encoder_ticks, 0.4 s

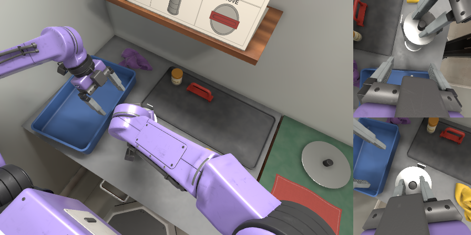R joints 141 -3 64 104 -58 -48 76, 414 156 211, 40 30 -86, 61 -80 0, 40. L joints 142 83 52 121 -30 -98 -19, 411 270 223, 4 -42 -90, -100 -9 0, 94. Torso joints 688. Base. Camera 219 -79 798, 40 22 -89, 55 -84 4
3650,2008,2776,3230,1394,1497,2911,40,3659,2994,2637,3421,1708,934,1837,94,688,0,0,2048

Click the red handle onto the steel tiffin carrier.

3661,2032,2792,3234,1423,1473,2889,40,3625,2918,2629,3389,1632,1023,1807,41,688,0,0,2048
